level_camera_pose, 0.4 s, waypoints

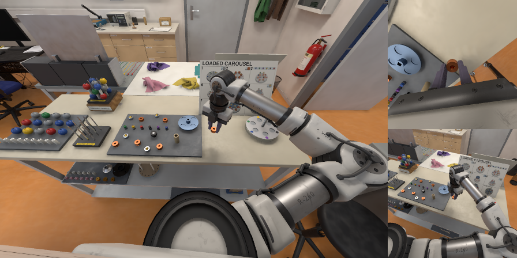R 92 440 390, -1 100 0, 81 1 -58, 27. Base. Camera 544, 0 75 66, 100 0 0
R523610348499600500581501442027 B500500500

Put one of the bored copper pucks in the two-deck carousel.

R558603363500600500575500434000
